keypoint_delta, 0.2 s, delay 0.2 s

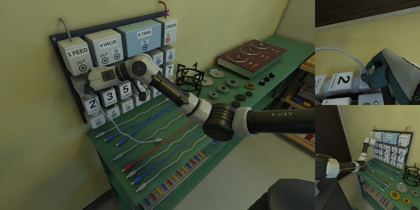R -241 394 507, -66 67 34, -68 -35 -64, 2, tips 19 35 123, 16 59 125, 7 45 63, -10 43 56, -22 42 51. Base. Camera 1481, 1 67 74, 100 -1 0

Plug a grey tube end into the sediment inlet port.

R500501503498499499504502505t499529486i506469484m500500500r499500500l500500501
